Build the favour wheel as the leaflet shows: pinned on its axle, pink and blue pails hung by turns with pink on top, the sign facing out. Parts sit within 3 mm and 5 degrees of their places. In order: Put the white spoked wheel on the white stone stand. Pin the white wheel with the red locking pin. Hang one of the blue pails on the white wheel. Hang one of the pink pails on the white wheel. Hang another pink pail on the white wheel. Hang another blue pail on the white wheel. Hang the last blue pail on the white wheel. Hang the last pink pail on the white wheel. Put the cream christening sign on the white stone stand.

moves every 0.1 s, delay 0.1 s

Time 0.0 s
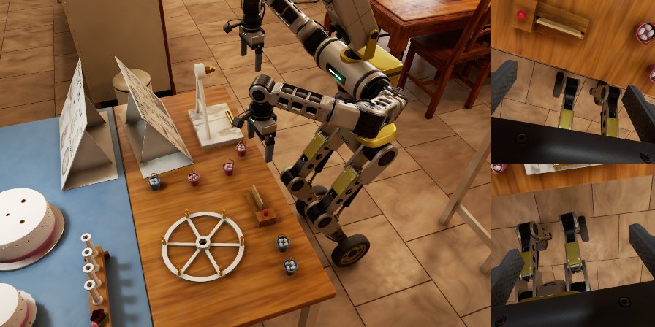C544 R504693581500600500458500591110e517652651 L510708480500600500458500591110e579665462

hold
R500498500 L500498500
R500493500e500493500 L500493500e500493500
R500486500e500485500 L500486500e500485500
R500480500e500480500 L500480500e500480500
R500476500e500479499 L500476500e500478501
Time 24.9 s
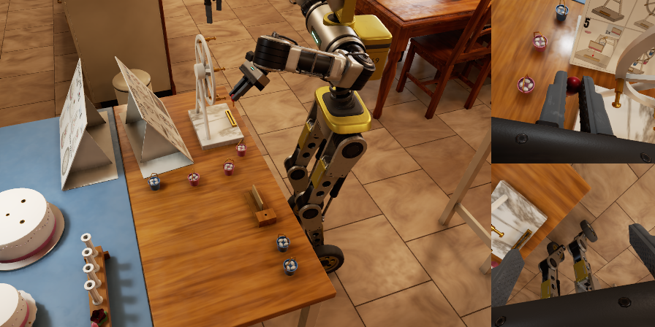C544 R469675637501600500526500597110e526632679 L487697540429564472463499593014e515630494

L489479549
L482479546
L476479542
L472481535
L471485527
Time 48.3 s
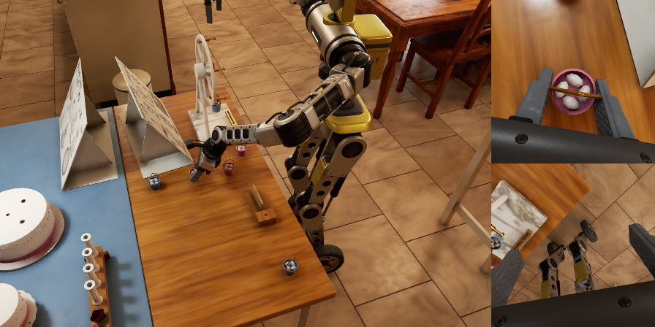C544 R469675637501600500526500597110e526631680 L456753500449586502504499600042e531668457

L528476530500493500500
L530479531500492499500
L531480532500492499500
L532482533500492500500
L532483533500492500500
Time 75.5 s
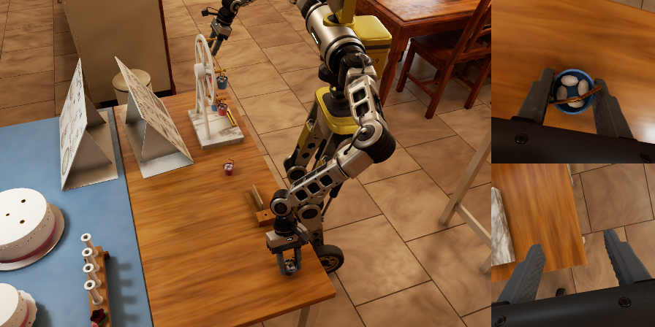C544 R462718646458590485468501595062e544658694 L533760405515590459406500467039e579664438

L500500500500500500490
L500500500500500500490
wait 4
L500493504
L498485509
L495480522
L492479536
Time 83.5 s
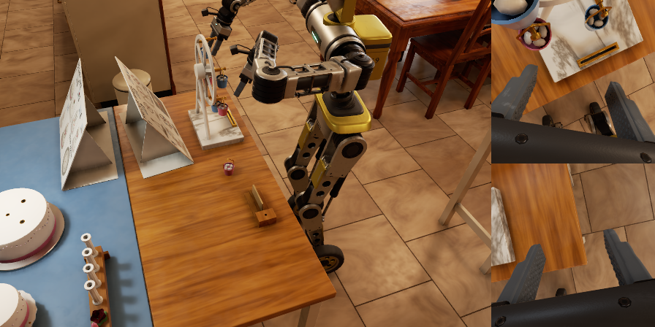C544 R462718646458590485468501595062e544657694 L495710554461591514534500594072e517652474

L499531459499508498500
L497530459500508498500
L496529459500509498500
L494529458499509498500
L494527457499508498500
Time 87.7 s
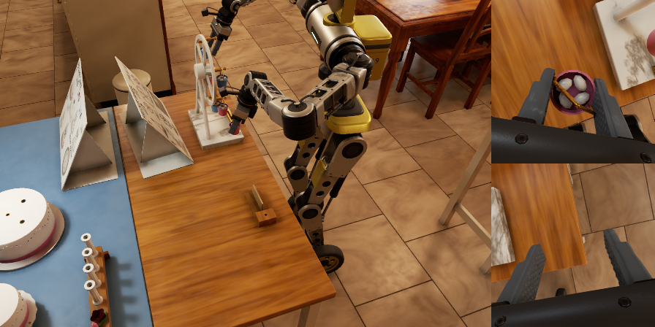C544 R462718646458590486468501595062e544657694 L489722528465593506516500599039e531659457

L508468527500481500500
L508470529500481500500
L508472531500482500500
L506475533500482500500
L504477535500482500500
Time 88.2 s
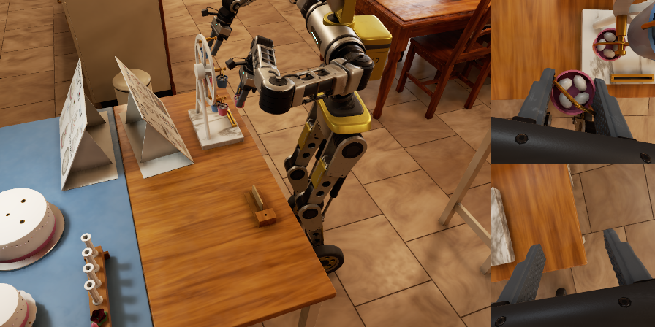C544 R462717646458590486468500595062e544657694 L493705544465593493481501598039e516650476

L502478535500482500500e482481546
L499477535500481500500e486482546
L493476533501482500500e492478544
L488475531501482500500e498473541
L484473527500482500500e503470539
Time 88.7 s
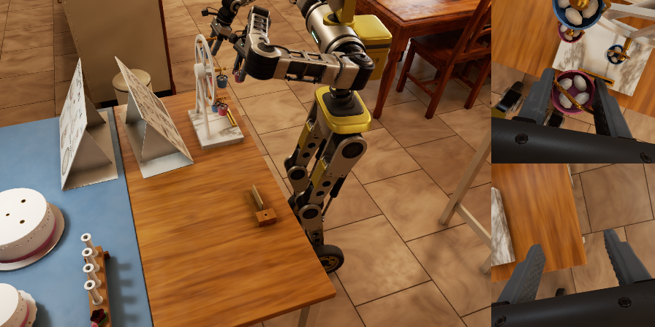C544 R462718646458590486468500595062e544657694 L491692563470593481448501586039e510639501

L480472524500483500500e506473537
L474469522500485501500e507479535
L472469520500487501500e509480535
L475476514500492500500e508485528
L480484508501497501500
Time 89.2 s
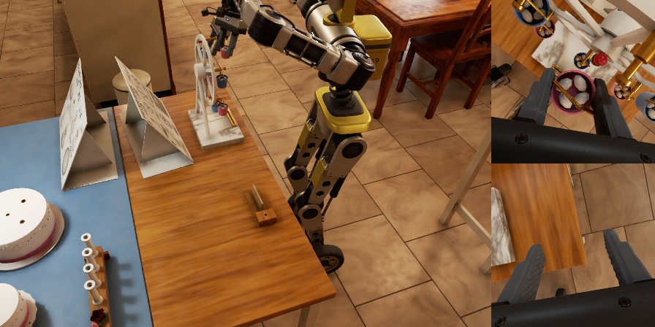C544 R462717646458590485468501595062e544657694 L478677574477593473428502569039e514627520

L489492503501499501500
hold
hold
hold
L494501498499500501508
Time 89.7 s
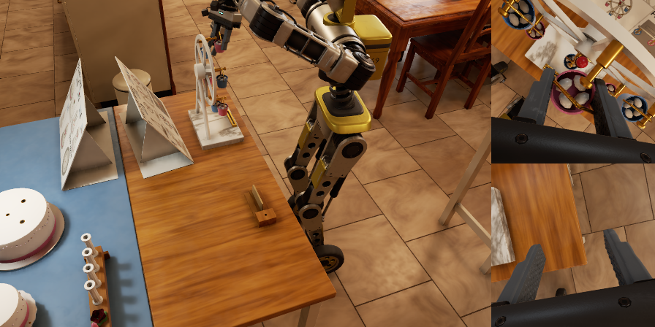C544 R462718646458590485468501595062e544657694 L476675575476593474427500568039e515627522

L489502495499499502500
L487502495
L488502495
L492505497
L495508498500500500522
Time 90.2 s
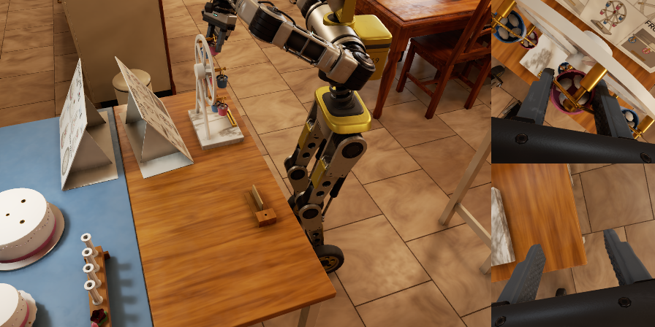C544 R462718646458590485468501595062e544657694 L470676573475593473426500568040e514628522

L498507500
hold
hold
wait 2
L503494502
L506490505
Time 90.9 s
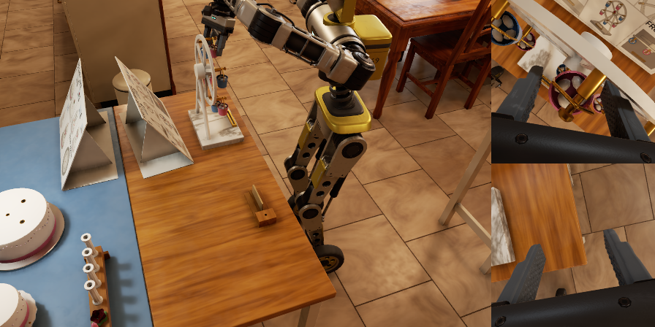C544 R462718646458590485468501595062e544657694 L469678573475593473427500568062e514629522

L512498508
L516509509500501500500
L519517508
L522520505501502500500
L527524498501504499500
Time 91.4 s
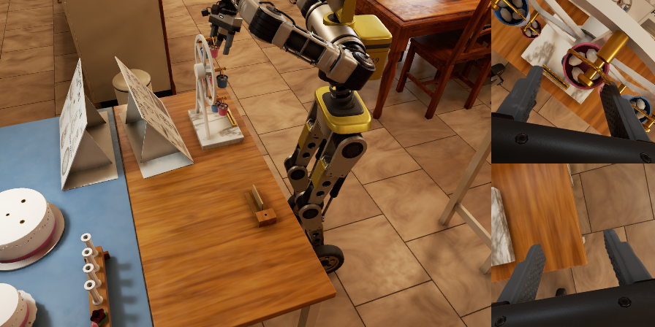C544 R462718646458590485468501595062e544657694 L478681577474593473428500569062e513629522

L531527489501505499500
L530526477501506499500
L527523467501507498500
L523520459501507498500
L519518456501506498500
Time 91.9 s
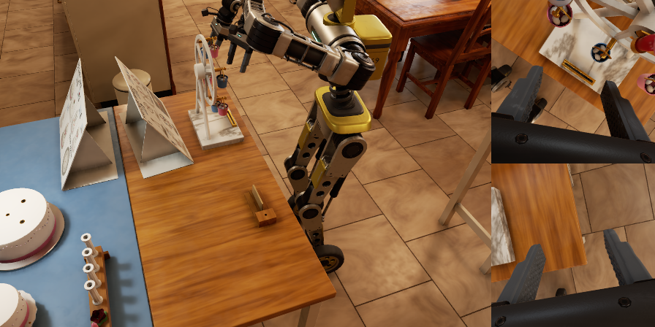C544 R462718646458590485468501595062e544657694 L493694565473594478436499577062e512632503

L515516454501507498500
L512516453501507498540
L509517453500506498540
L506519453500507498533e521510452
L504520453500507498500
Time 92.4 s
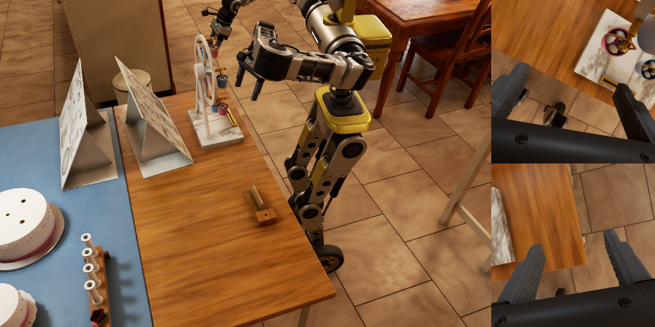C544 R462718646458590485468501595062e544657694 L500704540473595484446499584107e520637476

L502521453501507498500
L502523454501506498500
L502524455500506499500
L503524456500507499500
L505525457500507498500
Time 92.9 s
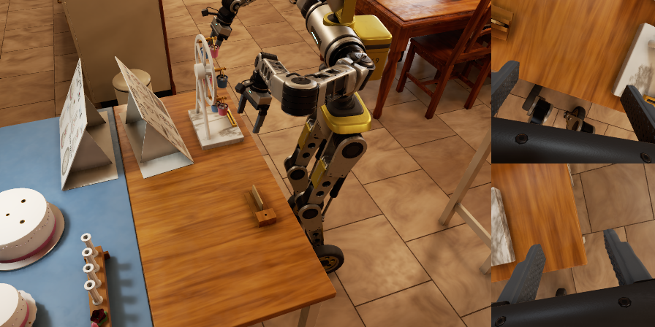C544 R462717646458590485468501595062e544657694 L501717514474596489458499591106e539647452

L508526457500506498500e542515474
L511525456500505499500
L512523456500503500500
L514523457500502500500
L515520457
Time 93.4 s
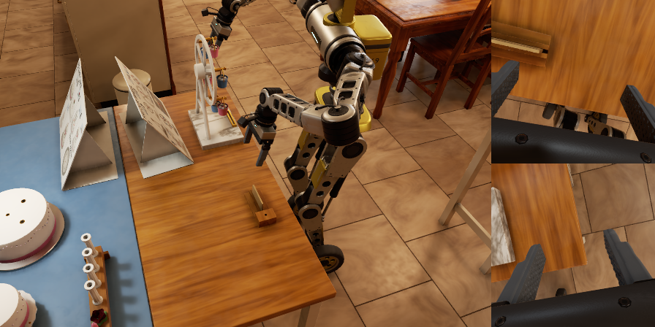C544 R462717646458590485468501595062e544657694 L507730490475597492467499594106e565657440

L516515459
L514510467
L510506477
L505503488
L501500496
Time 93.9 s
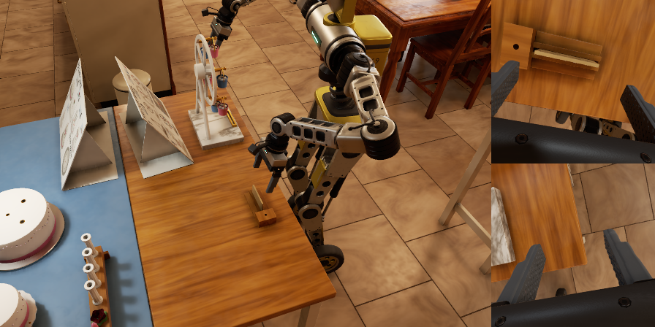C544 R462717646458590485468501595062e544657694 L514737473475597492467499595106e584661438

hold
hold
L497508500
L495517499500500499500
L494525498
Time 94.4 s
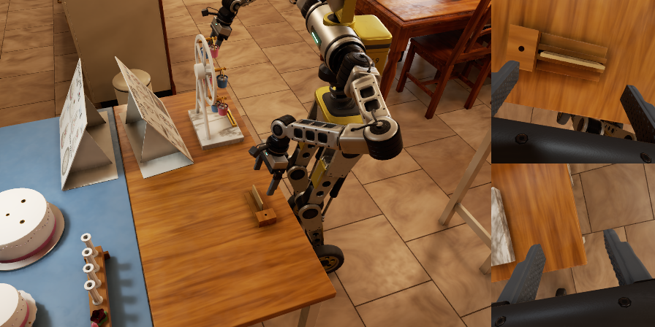C544 R462717646458590485468501595062e544657694 L513739472475597492467500594106e581661438

L493529497
L493527498e483506502
L495522499
L496515499
L497510499
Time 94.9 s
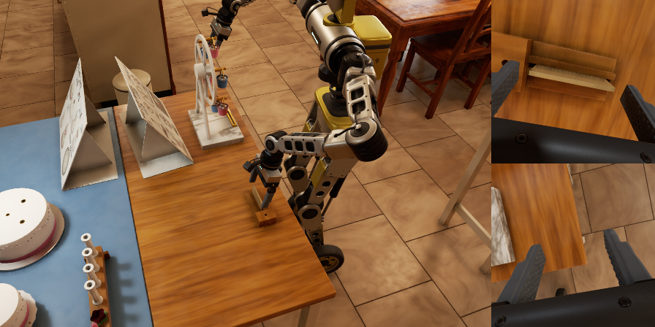C544 R462718646458590486468501595062e544658694 L510753471476597492467500594106e572663438

L499506499
hold
hold
L500500500500500500460
L500500500500500500460
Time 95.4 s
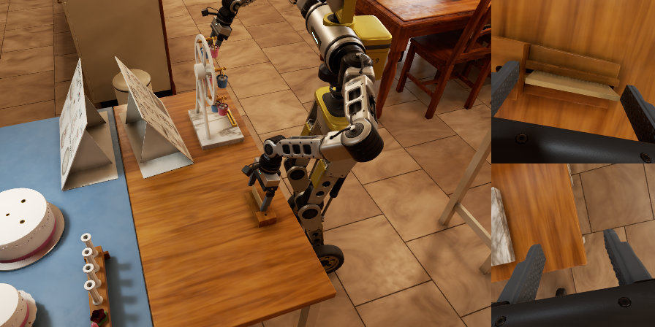C544 R462717646458590485468501595062e544658694 L509755471476597492467500594104e571663438

L500500500500500500460
L500500500500500500490
L500500500500500500490
L500500500500500500490
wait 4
L500491501
L499483503
L497480512
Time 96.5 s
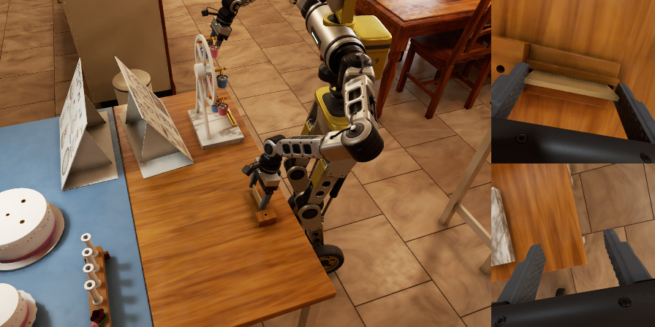C544 R462718646458590485468501595062e544658694 L509752471476597492467500595089e573663438

L495480525
L493481537
L491483545
L490487548
L491491550
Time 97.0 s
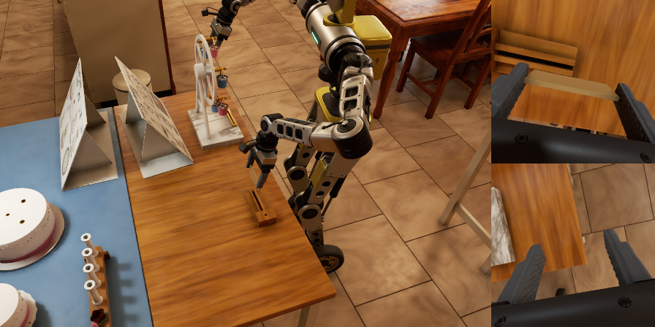C544 R462717646458590486468500595062e544658694 L505742489476597491467500594089e557662442

L492494551e448501524
L492496551500500500500e448501529
L493497551e451502533
L495497552
L495498552
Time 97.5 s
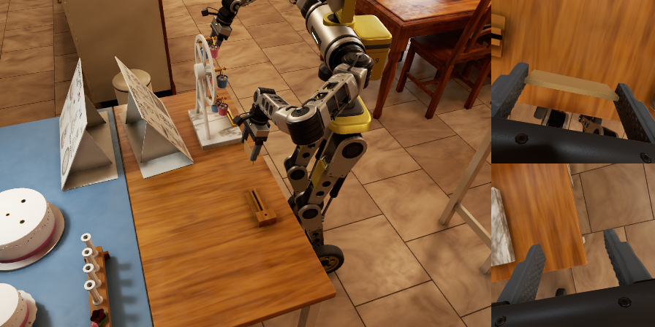C544 R462717646458590486468500595062e544657694 L501739517476597491467501594089e530663458

L494498551
L494497551
L493498551
L491499551
L490500551
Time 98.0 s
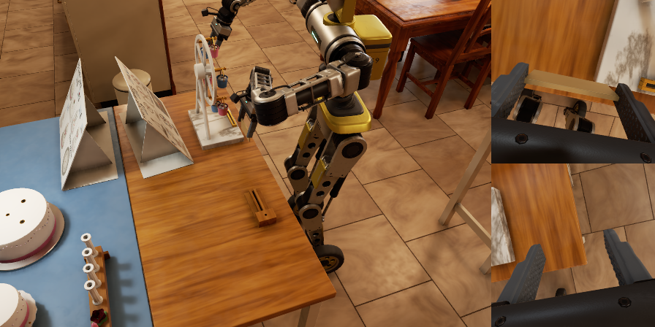C544 R462718646458590486468500595062e544657694 L498738546476597491467501594089e513667483

L487503549
L483507548501500500500
L480512544
L478515539
L481514529
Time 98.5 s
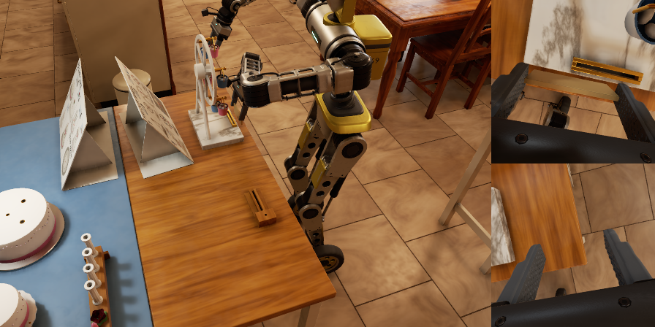C544 R462718646458590486468500595062e544657694 L489742572477597491467501594089e507672509

L487512518
L493507508
hold
hold
hold
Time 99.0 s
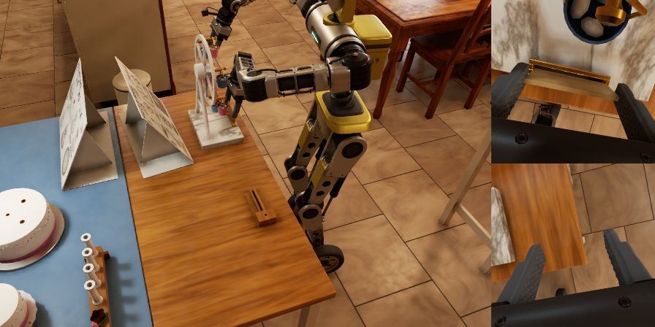C544 R462717646458590486468501595062e544657694 L485746579476597492467500594089e508674514

L500500499496500505500
L500500499493500510500
L501500500492500510500
L501500500493500509500
L501502500496500505500
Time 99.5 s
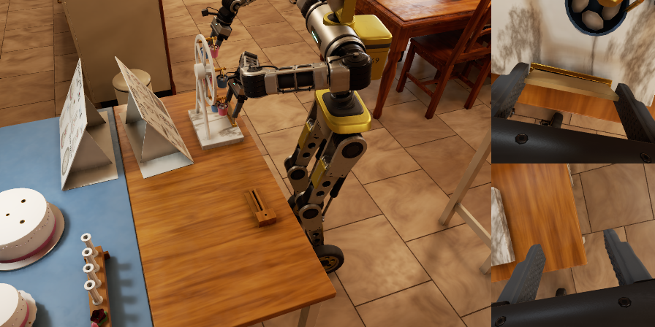C544 R462718646458590485468501595062e544657694 L485746579465592483467505594089e508673520

L500503500498500502500
L501503500499500500500
hold
L502502501
L502503501
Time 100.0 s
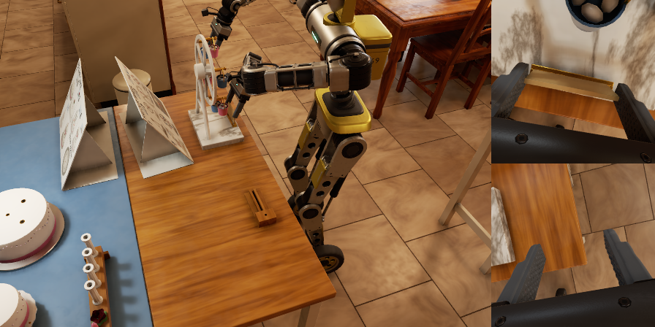C544 R462717646458590485468501595062e544657694 L485747579461590480466506594089e508673522

L500503501502500495500
L498504501504501490500
L496505499506501490500
L497504498508500493500
L498506498507500496500
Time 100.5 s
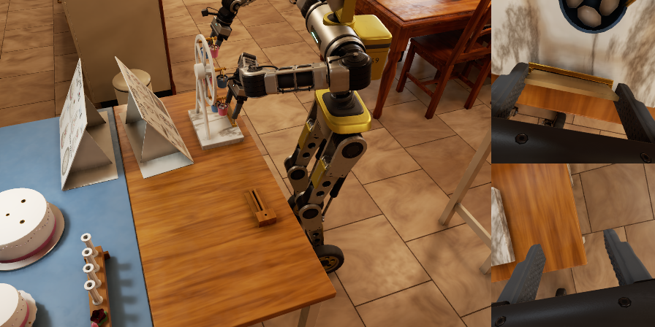C544 R462718646458590485468501595062e544657694 L484749579472595487468503595089e508675517

L499507498504500498500
L499505499501500499500
hold
hold
L500501500500500500513
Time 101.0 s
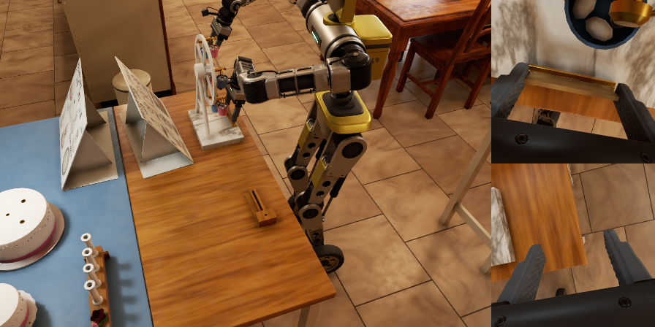C544 R462717646458590485468501595062e544657694 L484751578475597492468500595089e508676515

hold
hold
hold
hold
hold
L501493500
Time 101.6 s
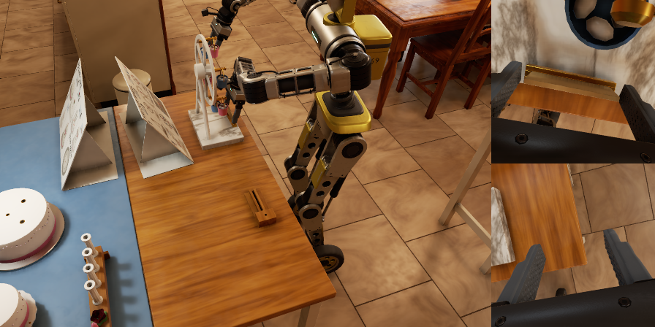C544 R462717646458590485468501595062e544657694 L484751578475597492468500595102e508676515

L504486501
L507481500
L511477497
L519474492
L525472488
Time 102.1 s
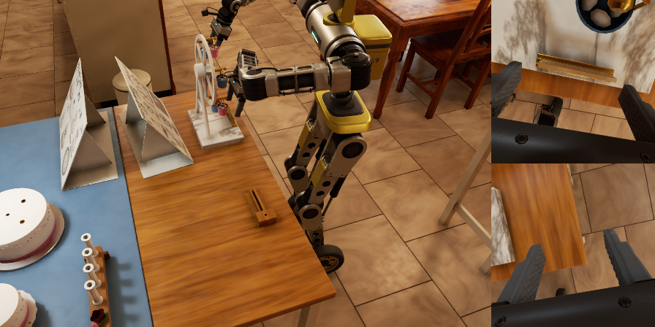C544 R462718646458590485468501595062e544657694 L489740577475596492468500595102e507670511

L528473485
L527476485
L521482488
L514488493
L507494497
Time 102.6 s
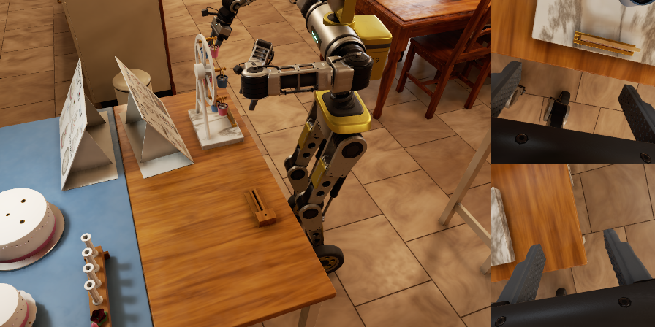C544 R462717646458590485468501595062e544657694 L502728570475596492468499595102e507664504

L502498499
hold
hold
hold
hold
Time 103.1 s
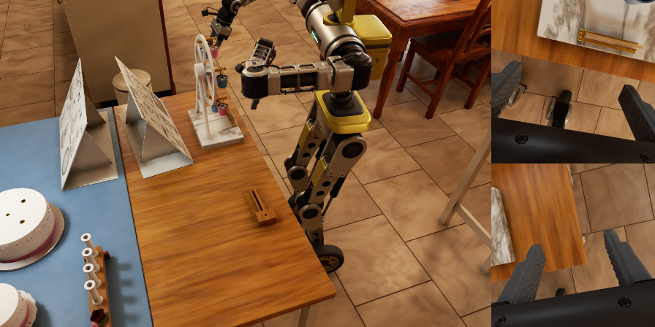C544 R462718646458590485468501595062e544657694 L502728570475597492468500595102e507664504

hold
hold
hold
hold
hold
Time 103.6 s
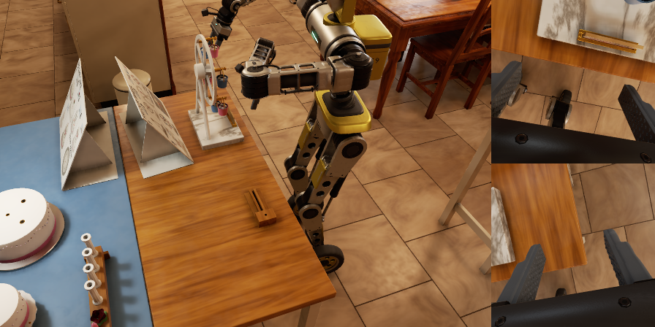C544 R462718646458590485468501595062e544657694 L502728570475597492468500595102e507664504

done
